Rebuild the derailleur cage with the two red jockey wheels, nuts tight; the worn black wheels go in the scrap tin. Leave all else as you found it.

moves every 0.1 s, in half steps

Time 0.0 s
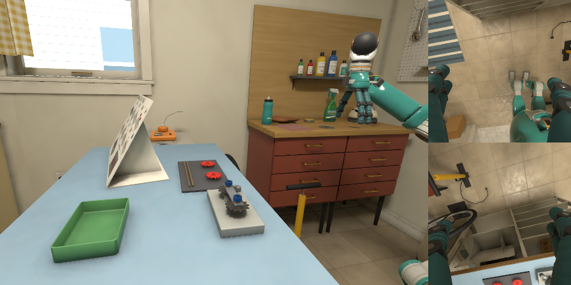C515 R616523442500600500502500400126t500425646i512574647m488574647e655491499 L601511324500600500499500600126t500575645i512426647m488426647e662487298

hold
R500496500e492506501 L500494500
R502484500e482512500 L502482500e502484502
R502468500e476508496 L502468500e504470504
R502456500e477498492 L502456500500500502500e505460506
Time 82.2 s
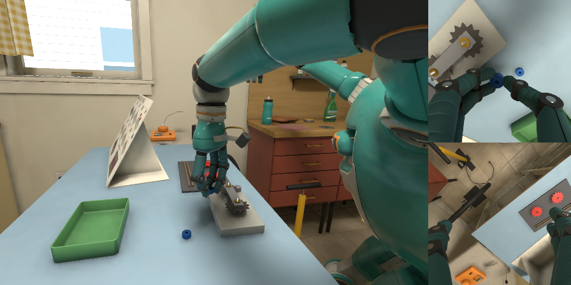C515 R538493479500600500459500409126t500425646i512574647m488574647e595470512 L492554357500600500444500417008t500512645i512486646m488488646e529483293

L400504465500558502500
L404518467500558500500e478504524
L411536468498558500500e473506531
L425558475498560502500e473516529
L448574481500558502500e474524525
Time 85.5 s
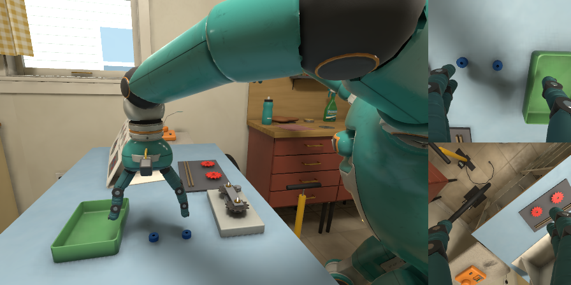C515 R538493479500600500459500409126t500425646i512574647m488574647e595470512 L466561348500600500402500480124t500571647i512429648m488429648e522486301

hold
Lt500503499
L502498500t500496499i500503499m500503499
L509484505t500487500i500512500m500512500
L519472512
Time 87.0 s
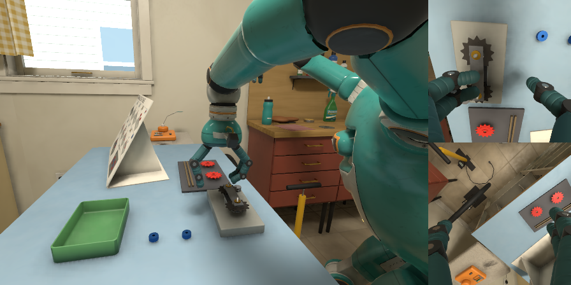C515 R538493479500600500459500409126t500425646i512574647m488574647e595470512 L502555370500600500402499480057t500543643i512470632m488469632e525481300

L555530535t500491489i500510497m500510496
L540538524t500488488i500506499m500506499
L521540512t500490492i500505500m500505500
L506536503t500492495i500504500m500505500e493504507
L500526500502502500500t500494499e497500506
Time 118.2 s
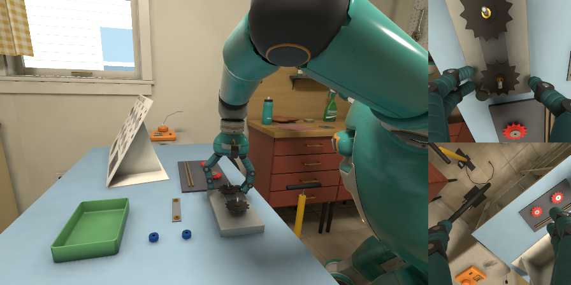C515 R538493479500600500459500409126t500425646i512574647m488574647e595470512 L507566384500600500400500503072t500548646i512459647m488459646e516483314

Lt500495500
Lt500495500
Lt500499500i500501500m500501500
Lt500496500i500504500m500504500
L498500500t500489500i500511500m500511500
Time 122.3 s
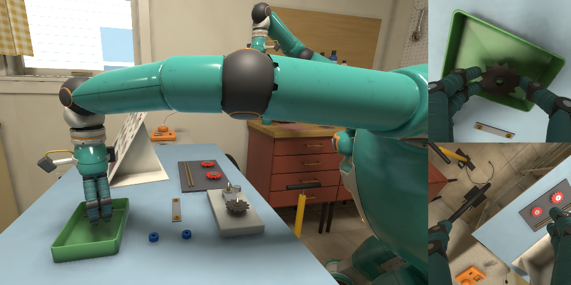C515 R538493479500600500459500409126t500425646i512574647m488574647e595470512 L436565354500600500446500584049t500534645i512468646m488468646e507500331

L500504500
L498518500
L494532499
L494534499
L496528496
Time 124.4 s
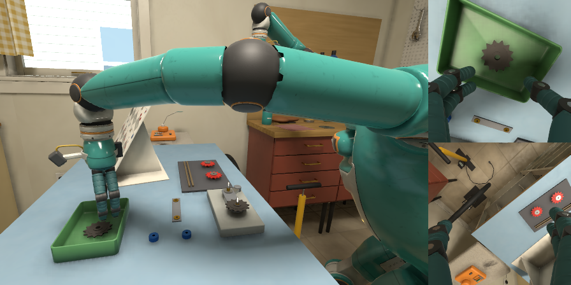C515 R538493479500600500459500409126t500425646i512574647m488574647e595470512 L440563359500600500445500584064t500542645i512460646m488460646e508496328

L573482568500496500500e513468471
L575490571e510470483
L575492571500498500500e509476493
L575494569500498498500
L575494571502496498500
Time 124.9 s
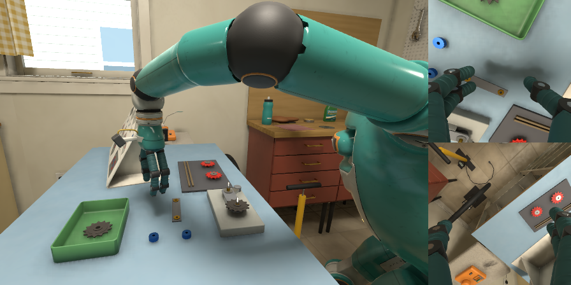C515 R538494479500600500459500409126t500425646i512574647m488574647e595470512 L458560376499600500443500582065t500542645i512459647m488460646e510488323

L575496573
L573496574500498500500
L571496576500496498500
L567498576e496486541
L562500581500498500500e495484555
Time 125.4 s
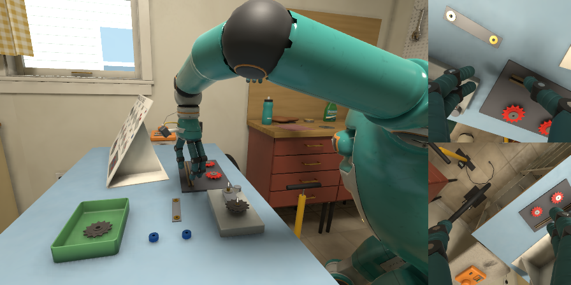C515 R538493479500600500459500409126t500425646i512574647m488574647e595470512 L480559398500600500440500580065t500542645i512459647m488460646e509485331

L552500588500498500500
L539502595502496498500
L525504598
L513510599500498500500
L507510602500496500500
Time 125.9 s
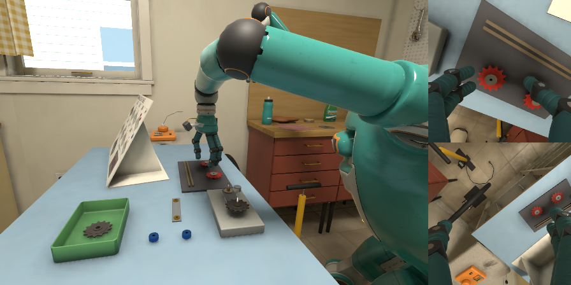C515 R538493479500600500459500409126t500425646i512574647m488574647e595470512 L490560424500600500438500578065t500542645i512459647m488460646e508486354

L506514604
L503520598500498500500
L502530582
L502534560502498502500
L501522534
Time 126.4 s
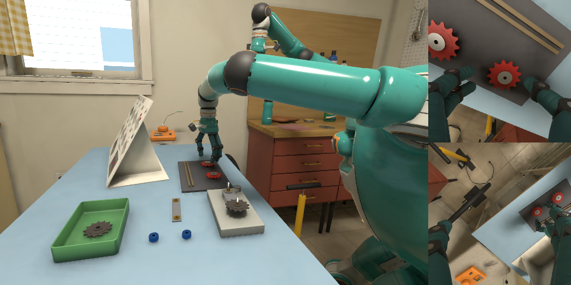C515 R538493479500600500459500409126t500425646i512574647m488574647e595470512 L491566448500600499436501577065t500542645i512459647m488460646e513495378

hold
hold
L500500498500500500500
hold
L500502500
L500512500
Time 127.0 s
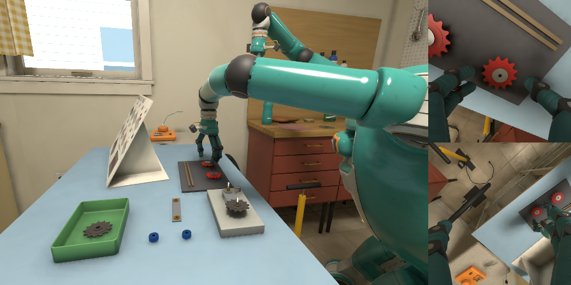C515 R538493479500600500459500409126t500425646i512574647m488574647e595470512 L491567449500600500436500577065t500542645i512459647m488460646e513495380

L500520500
L500522500
L500518500
L500516500
L500512500
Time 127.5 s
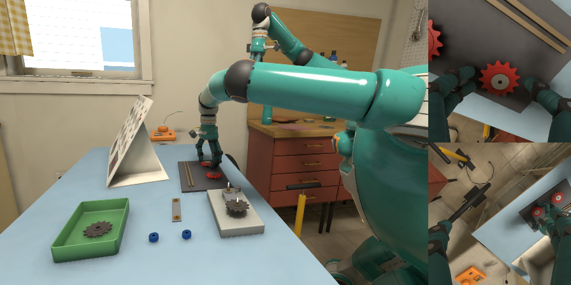C515 R538493479500600500459500409126t500425646i512574647m488574647e595470512 L490572449500600500436500577065t500542645i512459647m488460646e513498380

hold
L500502500
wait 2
L500500502t500496500i500504500m500504501
Lt500489500i500511500m500511501
Lt500496499i500502499m500503500
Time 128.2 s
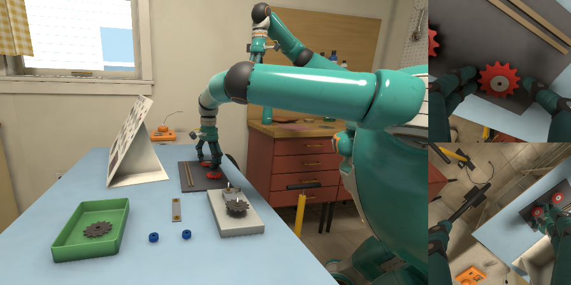C515 R538493479500600500459500409126t500425646i512574647m488574647e595470512 L490573450500600500436500577062t500540646i512461647m488461646e513499380

Lt500498500i500502500m500502500
Lt500499500i500501500m500501500
Lt500495500i500505500m500505500
Lt500492499i500507499m500507499
Lt500499500i500501500m500501500
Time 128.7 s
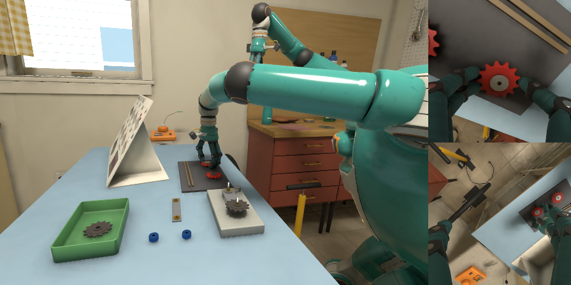C515 R538493479500600500459500409126t500425646i512574647m488574647e595470512 L490573450500600500436500577050t500534645i512466647m488467647e513499380

Lt500497499i500502499m500502499
Lt500493499i500505499m500505499
Lt500492499i500506499m500506499
L500498500m500506499
L500486500t500492498i500507499
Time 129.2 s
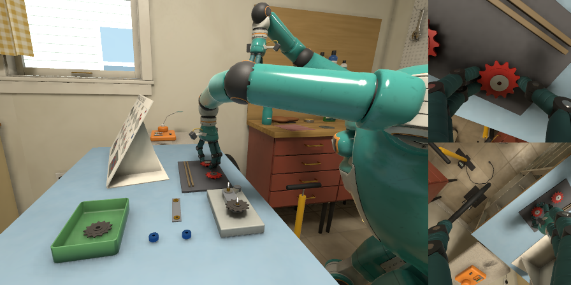C515 R538493479500600500459500409126t500425646i512574647m488574647e595470512 L490573450500600500436500577049t500533645i512467646m488467646e513499380

L500470500m500506499
L503450490500496500500
L510436475500490500500e495452470
L516434452500484500500e491442445
L522446430500480500500e486446419
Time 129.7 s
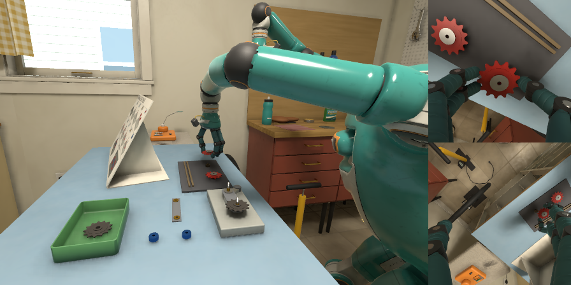C515 R538493479499600500459500409126t500425646i512574647m488574647e595469512 L492559444499600500431499572049t500533645i512467646m488467646e512488373

L526466413500478498500e485456407
L528478409500478498500
L529486407500478500500
L531496405498480498500
L529500405498480498500
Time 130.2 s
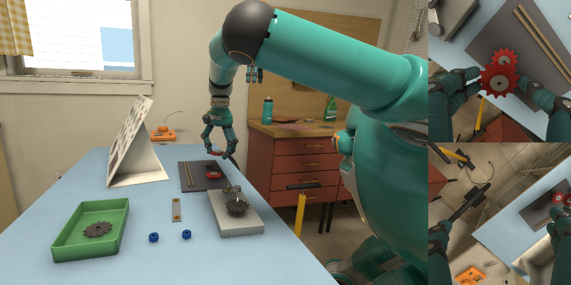C515 R538494479500600500459500409126t500425646i512574647m488574647e595469512 L501553419499600500418499557049t500533645i512467646m488467646e510479346

L529502405498478500500
L529506405500478500500
L528512409500480498500e520494416
L523520426498484498500
L517524448498488498500
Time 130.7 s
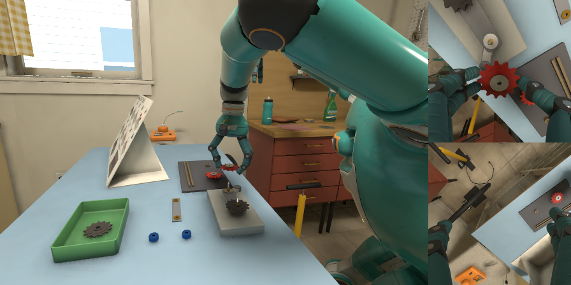C515 R538494479500600500459500409126t500425646i512574647m488574647e595470512 L508556395499600500408499540049t500533645i512467646m488467646e514477323

L510520473500492498500
L503512490
hold
hold
L498500502
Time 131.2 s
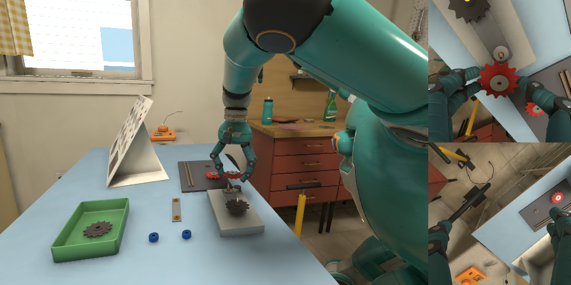C515 R538493479500600500459500409126t500425646i512574647m488574647e595470512 L510559391500600500407500537049t500533645i512467646m488467646e515479320

hold
L500500498
L495502484
L487504469
L485504467
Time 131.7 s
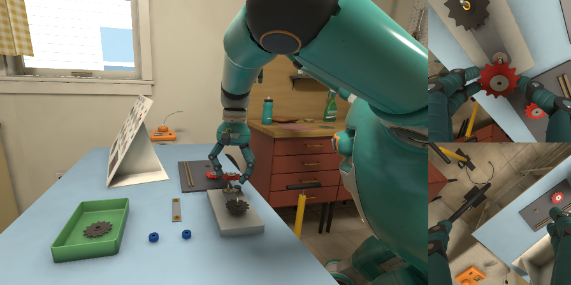C515 R538493479500600500459500409126t500425646i512574647m488574647e595470512 L508559388500600500407500537049t500533645i512467646m488467646e516479317

L488504475
L493508487
L498514496
L500514500
L500514500
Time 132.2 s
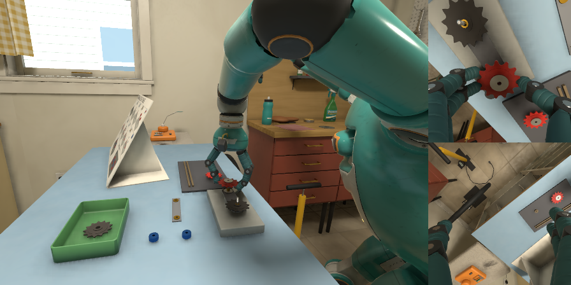C515 R538493479500600500459500409126t500425646i512574647m488574647e595470512 L507562384500600500407500537049t500533645i512467646m488467646e516481314

L500512500
L500510502
L500510502
L500510500
hold
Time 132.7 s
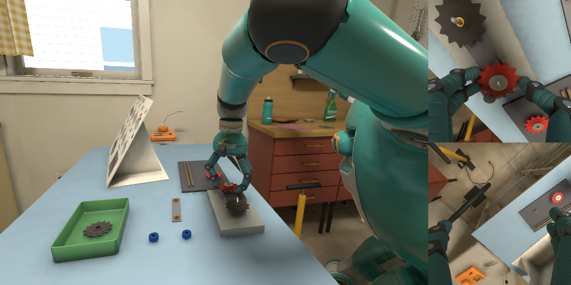C515 R538493479500600500459500409126t500425646i512574647m488574647e595470512 L507565385500600500407500537048t500533645i512467646m488467646e516482315

L500502500
Lt500493500i500504500m500506500
Li500503500
Lt500495500
L502502498t500499499i500499500m500499500
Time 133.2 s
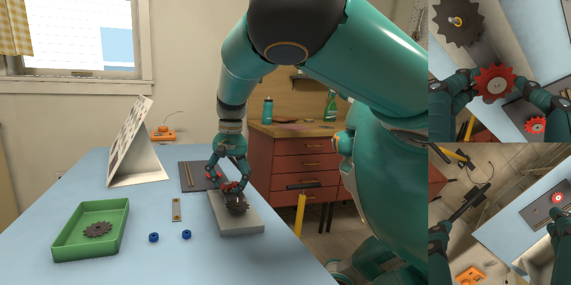C515 R538493479500600500459500409126t500425646i512574647m488574647e595470512 L506565385500600500407500537037t500529645i512474646m488475646e515482315

Lt500502499i500497500m500497500
Lt500503499i500496500m500495500
L502500500t500504500i500495500m500494500
Lt500504500i500494500m500494500
Lt500509500i500488500m500491500
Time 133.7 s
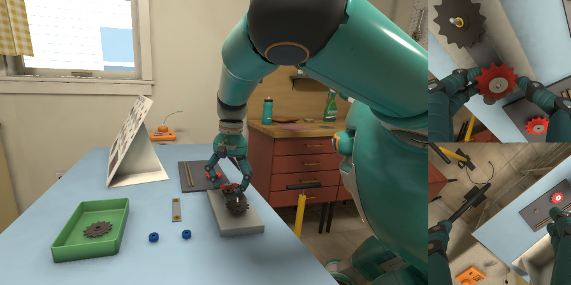C515 R538493479500600500459500409126t500425646i512574647m488574647e595470512 L507566384500600500407500537047t500533645i512470646m488469646e515482315

Lt500507501i500487501m500492501
Li500492501
Lt500502500i500498500
Lt500501500i500501500m500498500
hold
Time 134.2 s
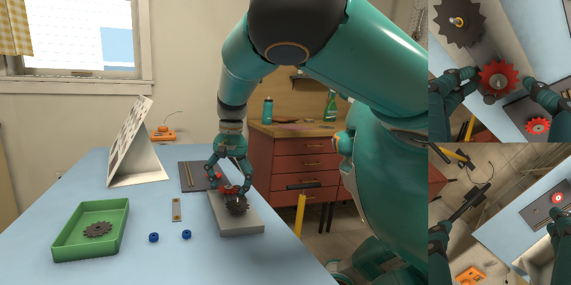C515 R538493479500600500459500409126t500425646i512574647m488574647e595470512 L507566384500600500407500537063t500541645i512460646m488461647e515482315

hold
L500480500t500501500i500499500m500499499
L500460496500498502500m500499500e511480493
L504446476500492502500t500501500
L509444451500484500500
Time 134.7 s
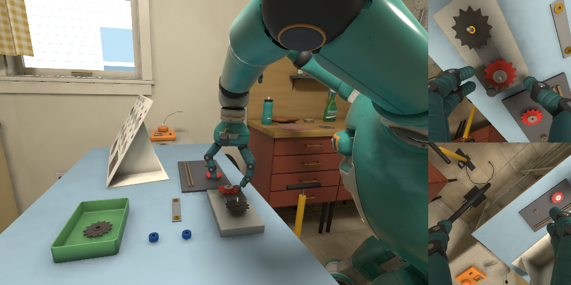C515 R538493479500600500459500409126t500425646i512574647m488574647e595470512 L507558382499600500406499534065t500541645i512459646m488459647e518479311

L515470426498480498500
L518504414498480500500
L514538432500480500500
L508558461500482498500
L502552484500490498500
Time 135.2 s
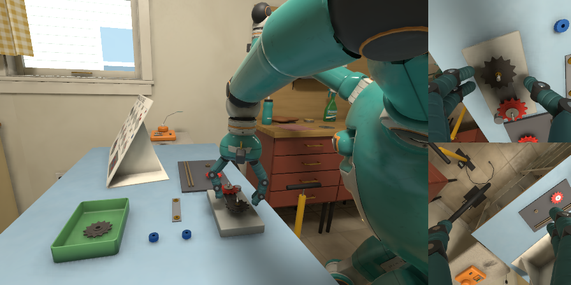C515 R538493479500600500459500409126t500425646i512574647m488574647e595470512 L511563364500600500401500516065t500542645i512459646m488459647e528483295

L500536496
L500518500
hold
L500500502
hold
hold
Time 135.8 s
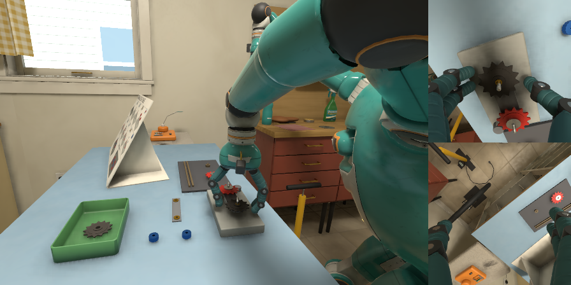C515 R538493479500600500459500409126t500425646i512574647m488574647e595470512 L511566365500600500401500515065t500542645i512459646m488459647e527484295

hold
Lt500491500i500509500m500508500
L500500498t500498500i500501500m500501500
Lt500495500i500504500m500504500
Lt500495500i500505500m500505500
Lt500495500i500505500
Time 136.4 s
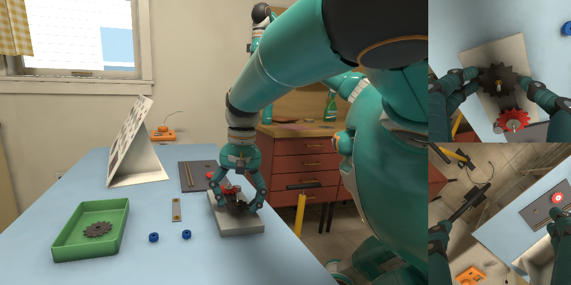C515 R538493479500600500459500409126t500425646i512574647m488574647e595470512 L511566364500600500401500515052t500535645i512465646m488465647e527484295

Lt500495500i500505500m500505500
Lt500499500i500501500m500501500
Lt500496499i500502500m500503499
Lt500492499i500504500m500506499
Lt500492498i500505499
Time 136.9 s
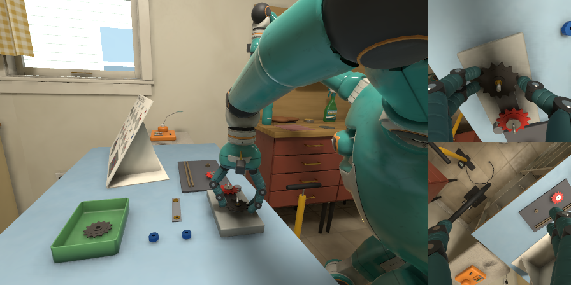C515 R538493479500600500459500409126t500425646i512574647m488574647e595470512 L511566364500600500401500515049t500533645i512467647m488466647e527484295

Lt500492499i500506499m500507499
L502498500m500508499
L502486500i500506499
L500472500t500492498
L500464500
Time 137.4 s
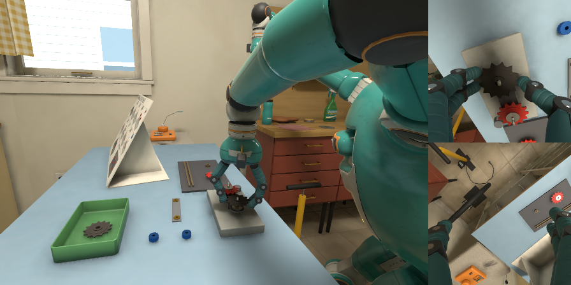C515 R538493479500600500459500409126t500425646i512574647m488574647e595470512 L511562364500600500401500515048t500533645i512468646m488466647e528484295

L494460499498500500500
L469462495498506500500e504486502
L439470492500516500500
L417478490500524500500
L406488487498528500500
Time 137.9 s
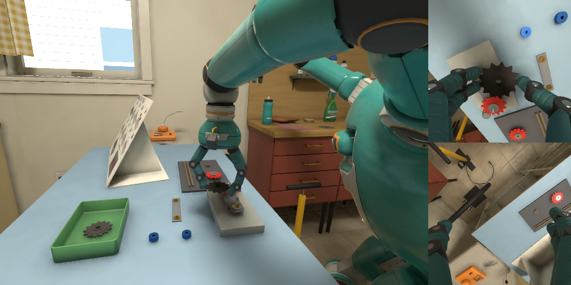C515 R538493479500600500459500409126t500425646i512574647m488574647e595470512 L499554363500600500403500526048t500533645i512468646m488466647e528481295

L402494485500530500500
L402496485500530500500
L402498487500530502500
L402500487500532502500e473500539
L402502485498532502500
